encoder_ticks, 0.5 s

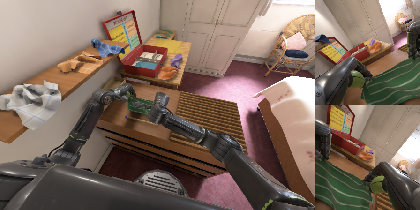R joints 47 2 -72 95 -12 -85 81, 517 104 828, 41 15 -90, 91 -9 41, 0, tips 14 42 125, 21 51 126, 4 49 126, -12 47 122, -27 49 110. L joints 11 34 -3 111 39 -55 11, 537 266 833, 36 -23 -90, -92 10 -39, 0, tips 14 -41 125, 22 -51 126, 4 -50 125, -13 -47 122, -27 -49 109. Torso joints 350. Base. Head 12 50. Camera 97 18 1314, 63 13 -77, 21 -98 0
2584,2071,1225,3131,1909,1078,2973,0,14,42,125,21,51,126,4,49,126,-12,47,122,-27,49,110,2175,2437,2010,3310,2494,1418,2174,0,14,-41,125,22,-51,126,4,-50,125,-13,-47,122,-27,-49,109,350,0,0,2048,2184,2617

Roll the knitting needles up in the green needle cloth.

2633,2069,1242,3064,1924,1140,2968,0,17,61,117,21,40,121,5,43,123,-12,47,122,-28,49,109,2257,2409,1980,3232,2487,1454,2147,0,16,-58,119,20,-40,122,5,-46,123,-13,-48,122,-27,-49,109,349,0,0,2048,2182,2617
